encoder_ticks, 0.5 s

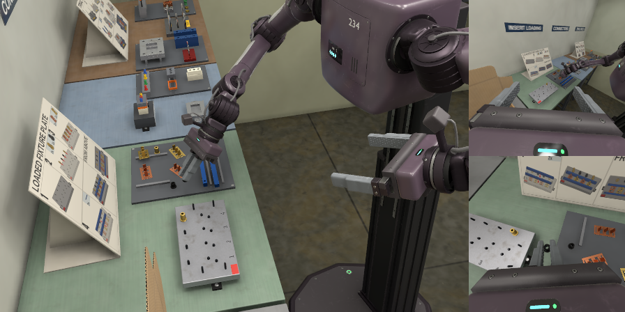R joints 4 51 -37 116 -16 -50 -113, 498 -193 84, 66 8 -74, 13 -99 0, 12. L joints 61 130 -71 119 1 71 -94, 354 367 459, 43 -86 -29, -89 -45 3, 110. Torso joints 885. Base. Camera 781 919 991, -29 -74 -60, -91 41 -7
2097,2631,1631,3364,1868,1475,762,12,2741,3526,1240,3399,2060,2851,974,110,885,0,0,2048

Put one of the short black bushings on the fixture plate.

2254,2438,1520,3243,1854,1407,682,0,2743,3527,1239,3399,2061,2852,974,110,885,0,0,2048
